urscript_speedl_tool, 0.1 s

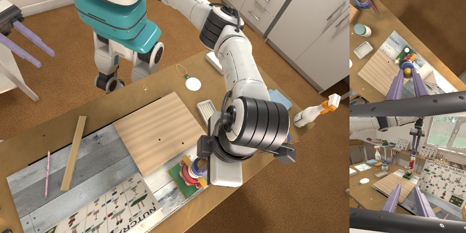R -337 464 392, 80 40 -45, -49 0 -87, 40. L 125 464 92, 0 100 0, -9 0 -100, 25. Base. Camera 801, 10 90 43, 99 -11 0

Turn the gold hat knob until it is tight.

speedl(in_tool([0.000, 0.000, 0.000, 0.00, 0.00, 0.00]), a=5) # right
rq_move(175) # right
speedl(in_tool([-0.003, 0.001, 0.001, -0.01, -0.02, 2.22]), a=5) # left
rq_move(217) # left
set_base([0.000, 0.000, 0.00])
